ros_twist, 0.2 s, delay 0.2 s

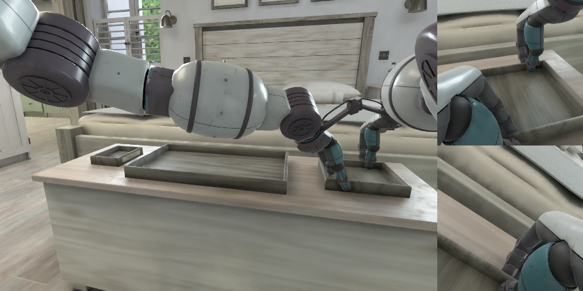R 977 -478 29, 1 0 -100, 100 0 1, 6, tips 22 49 153, 30 75 154, 6 75 154. L 801 -377 28, 1 -49 -87, -100 -1 0, 0, tips 21 -43 153, 25 -69 155, 9 -54 92. Camera 136 -235 280, 93 26 -25, 27 -96 -1

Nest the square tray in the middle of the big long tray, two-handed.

right_twist: {linear: {x: 0.003, y: -0.001, z: 0.056}, angular: {x: 0.00, y: 0.00, z: 0.00}}
right_gripper: {position: 0.000}
right_thumb: {thumb_x: 0.000, thumb_y: 0.000, thumb_z: 0.000}
right_index: {index_x: 0.000, index_y: 0.000, index_z: 0.000}
right_middle: {middle_x: 0.000, middle_y: 0.000, middle_z: 0.000}
left_twist: {linear: {x: 0.001, y: 0.000, z: 0.056}, angular: {x: 0.00, y: 0.00, z: 0.00}}
left_gripper: {position: 0.000}
left_thumb: {thumb_x: 0.000, thumb_y: 0.000, thumb_z: 0.000}
left_index: {index_x: 0.000, index_y: 0.000, index_z: 0.000}
left_middle: {middle_x: 0.000, middle_y: -0.001, middle_z: -0.018}
